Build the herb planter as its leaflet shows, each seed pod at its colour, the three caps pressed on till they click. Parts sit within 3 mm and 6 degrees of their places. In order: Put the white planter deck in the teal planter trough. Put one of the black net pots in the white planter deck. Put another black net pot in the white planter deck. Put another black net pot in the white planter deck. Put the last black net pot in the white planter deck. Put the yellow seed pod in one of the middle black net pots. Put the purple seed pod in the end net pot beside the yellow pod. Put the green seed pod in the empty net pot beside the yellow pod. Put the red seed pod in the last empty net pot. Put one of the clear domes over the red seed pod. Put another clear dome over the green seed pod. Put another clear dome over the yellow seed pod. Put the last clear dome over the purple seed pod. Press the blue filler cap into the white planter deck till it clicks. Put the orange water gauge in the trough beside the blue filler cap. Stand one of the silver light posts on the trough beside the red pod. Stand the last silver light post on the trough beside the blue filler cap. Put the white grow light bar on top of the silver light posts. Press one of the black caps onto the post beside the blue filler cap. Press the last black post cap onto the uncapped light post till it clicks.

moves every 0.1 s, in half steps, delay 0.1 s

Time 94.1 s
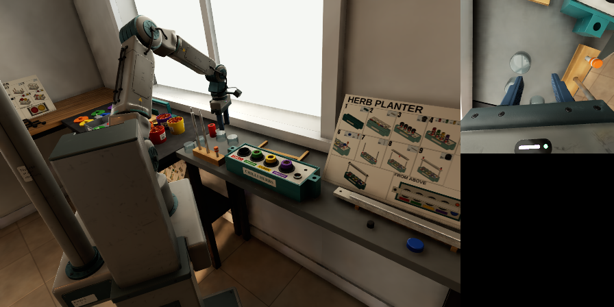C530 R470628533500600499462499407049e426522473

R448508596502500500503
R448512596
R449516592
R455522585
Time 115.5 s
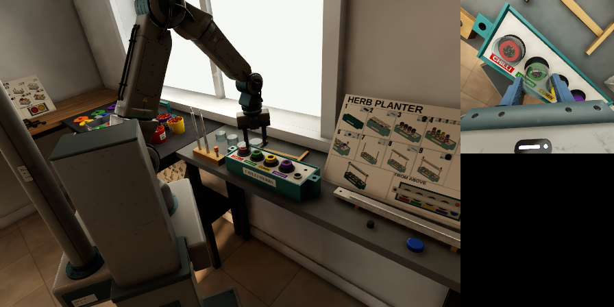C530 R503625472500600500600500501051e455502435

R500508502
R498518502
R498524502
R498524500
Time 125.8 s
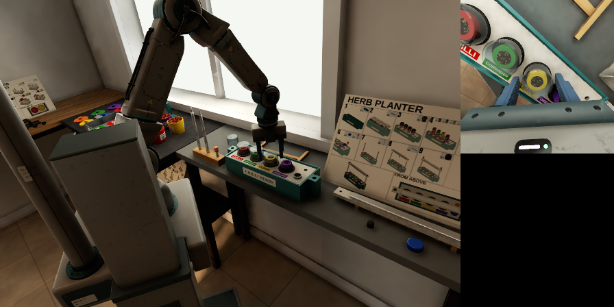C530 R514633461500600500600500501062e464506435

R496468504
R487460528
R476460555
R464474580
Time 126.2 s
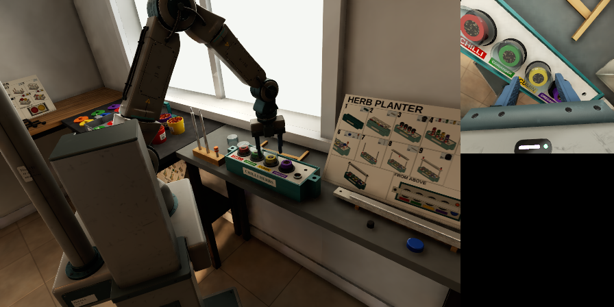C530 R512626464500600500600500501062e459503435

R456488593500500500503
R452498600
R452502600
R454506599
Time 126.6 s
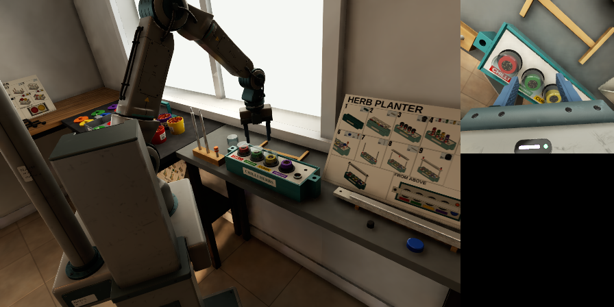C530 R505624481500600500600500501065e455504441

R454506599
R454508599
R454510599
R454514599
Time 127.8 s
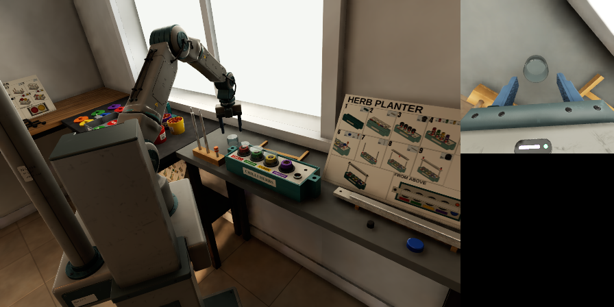C530 R479640536500600499600500501068e447529474

hold
hold
hold
R500510500
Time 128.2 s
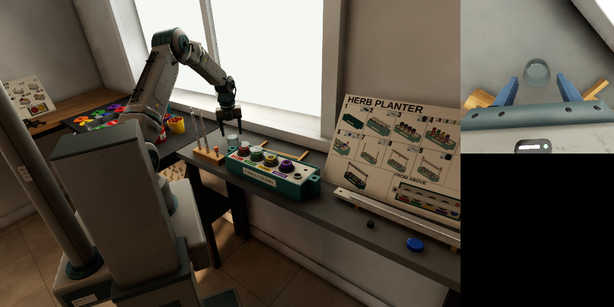C530 R479643536500600500600500501068e447530475

R498520500
R498530500
R498530500
R500526500
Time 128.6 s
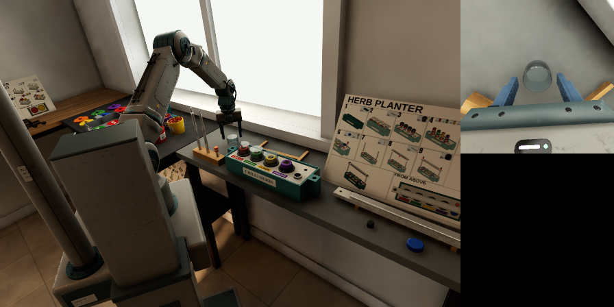C530 R478648536500600500600500501068e448533476

R500516500
hold
R500502500
R500500500500498498474
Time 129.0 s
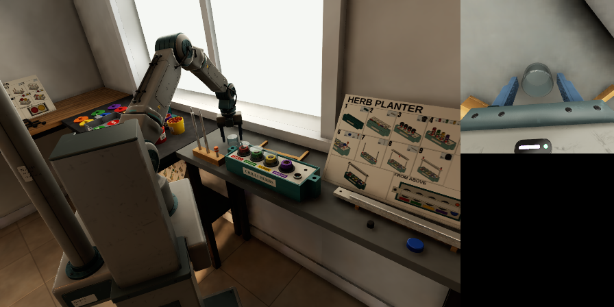C530 R478650537500600500600500501068e448534477

hold
R500500500500500500500
hold
R500496500
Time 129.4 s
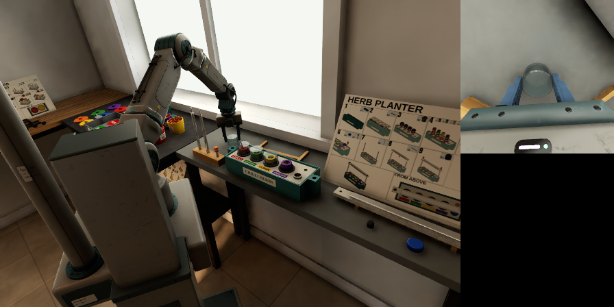C530 R479650537500600500600500501051e448534477

R500482500
R500460498
R503430492
R508408485
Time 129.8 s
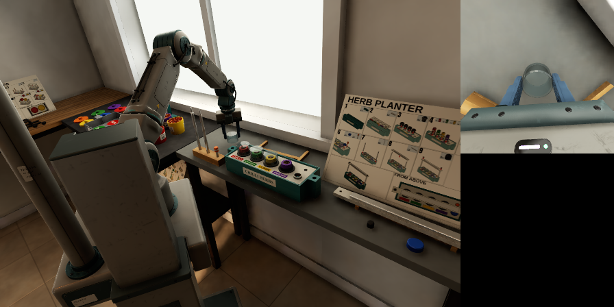C530 R479645536500600500600500501051e447532476

R515398470
R523400455
R534410438
R542426423
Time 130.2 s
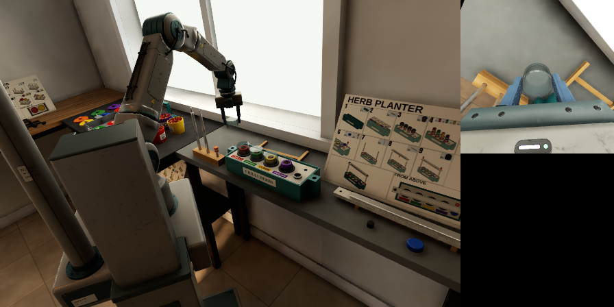C530 R482624529500600500600500501051e446519466

R547444413
R550460406
R552476402
R554486400
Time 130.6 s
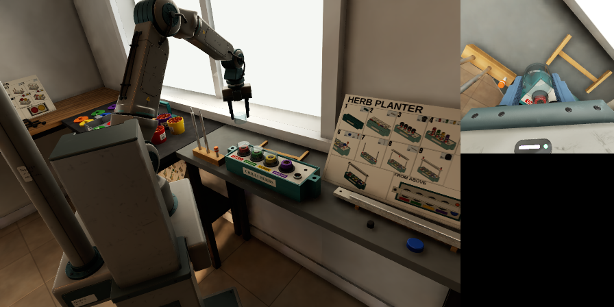C530 R493613510500600500600500501051e448508452

R554494400
R556498400
R556500398
R556500398
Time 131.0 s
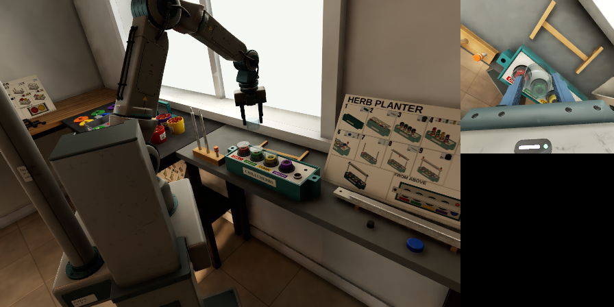C530 R504612489500600500600500501051e451503441

R554504398
R554508398
R554514400
R554520402
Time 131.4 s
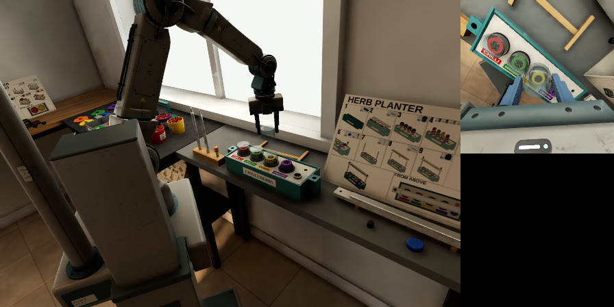C530 R516613467500600500600500501051e455501433

R547536411
R540548425
R525548455
R512538481
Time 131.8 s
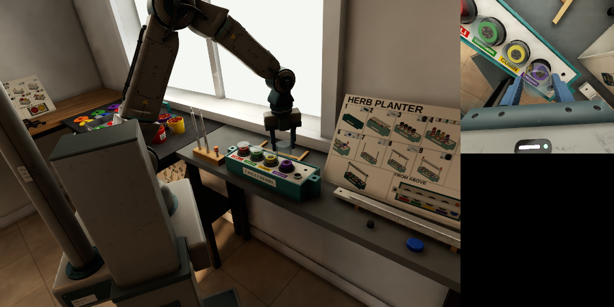C530 R526622449499600500600501501051e464504428

R502522496
hold
hold
hold
R500508500
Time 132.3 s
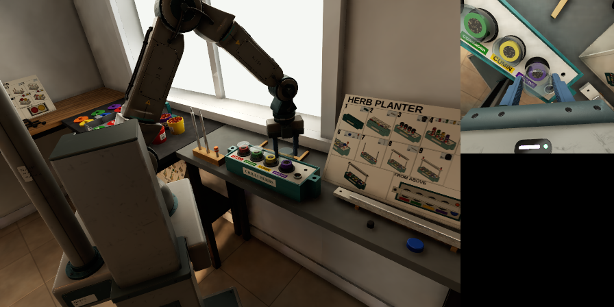C530 R526625449500600500600500501051e466505429

R500518502
R500524502
R500522502
R500520500
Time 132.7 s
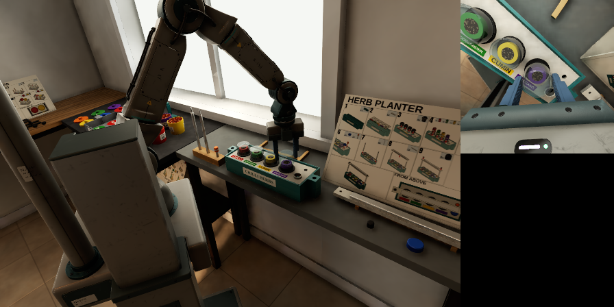C530 R526628449500600500600500501051e468506430

R500518500
R500516500
R500512500
R500508498
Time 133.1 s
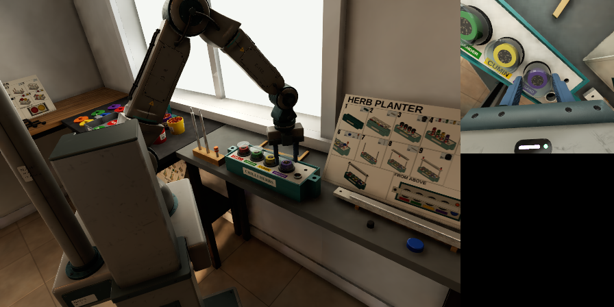C530 R526633449500600500600500501051e470508431

hold
hold
R500500500
R500500500500500500511
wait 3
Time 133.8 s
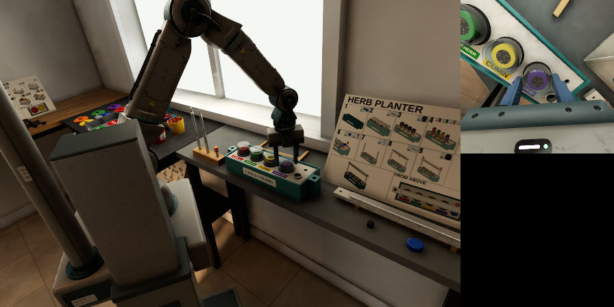C530 R526633449500600500600500501051e470508431

hold
hold
R500498500
R500484500
R502468496
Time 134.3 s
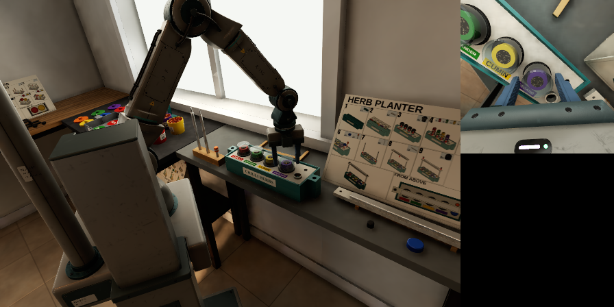C530 R526633449500600500600500501062e470508431

R518460478500504500500
R536462456500510500500
R554478436500512500500
R564492425500514500497
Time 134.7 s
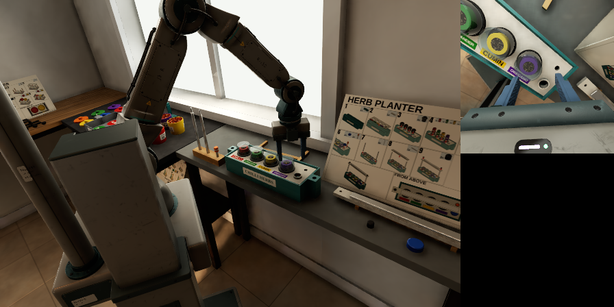C530 R531625443500600500600500497062e468506428

R568502418500514500500
R568506418500514500500
R566508419500514500500
R568510418500514498500
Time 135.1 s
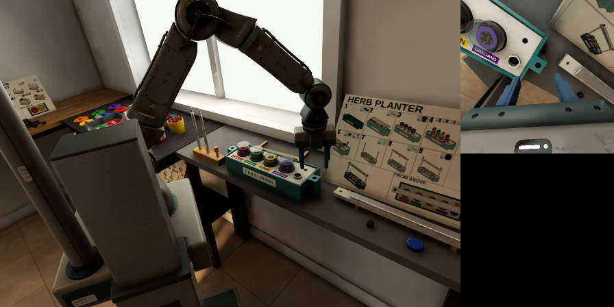C530 R547626424499600500599501485059e479511421

R568510416500514498500
R568510416500514500497
R568510418500514500500
R568512420500514500500
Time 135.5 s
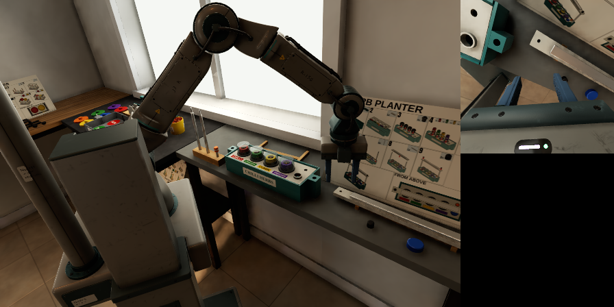C530 R560628408499600500597501476056e487517415

R566512421500514498500
R566514419500514498500
R566518419500514498500
R566524421500514500497
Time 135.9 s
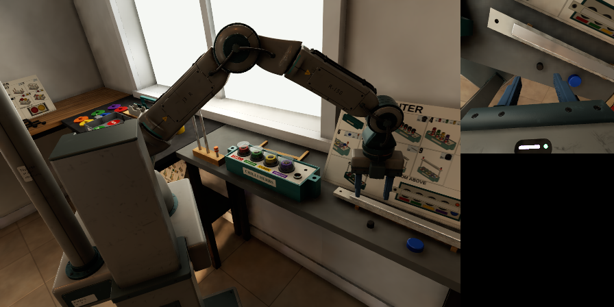C530 R576631389500600500594500465056e500530405

R564532423500514500500
R563540427500516498500
R552552438500514498500
R539558454500512498500
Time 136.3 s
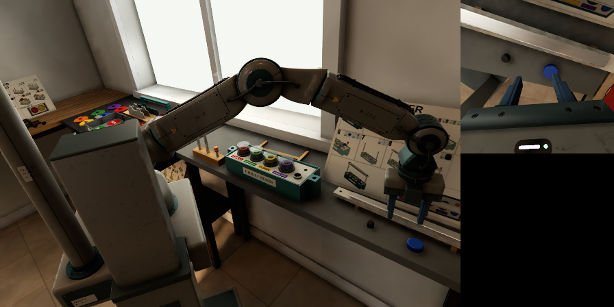C530 R588638375500600500590500456053e508544398

R523552473500510498500
R509538489
R502520498
hold
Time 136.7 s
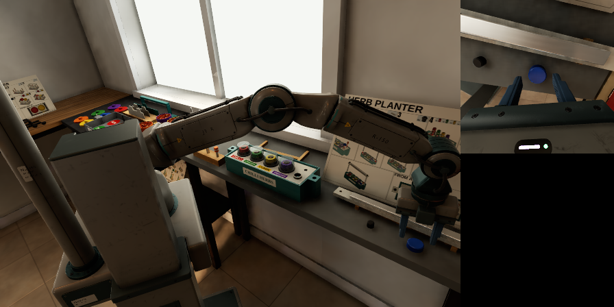C530 R592648370500600500587500451053e513557393

hold
hold
R500506500
R500516500
R500522500
